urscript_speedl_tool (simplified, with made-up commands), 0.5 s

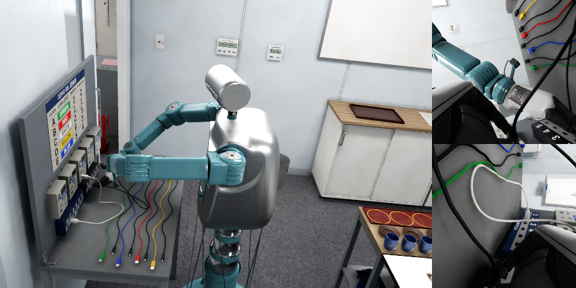R -443 1073 1533, -74 67 1, -1 0 -100, 4, tips 16 34 124, 16 60 125, 7 45 63. L -393 934 1478, -71 56 42, -50 0 -87, 1, tips 15 -36 124, 16 -58 125, 7 -45 63. Base. Camera 1138, 5 46 88, 99 -10 0

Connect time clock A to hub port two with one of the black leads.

right: speedl(in_tool([-0.012, 0.000, 0.007, -0.01, 0.06, -0.02]), a=5)
right: rq_move(255)
right: set_thumb([0.000, 0.000, 0.000])
right: set_index([0.000, 0.000, 0.000])
right: set_middle([0.000, 0.000, 0.000])
left: speedl(in_tool([0.000, 0.000, 0.000, 0.00, 0.00, 0.00]), a=5)
left: rq_move(255)
left: set_thumb([0.000, 0.000, 0.000])
left: set_index([0.000, 0.000, 0.000])
left: set_middle([0.000, 0.000, 0.000])
set_base([0.000, 0.000, 0.000])
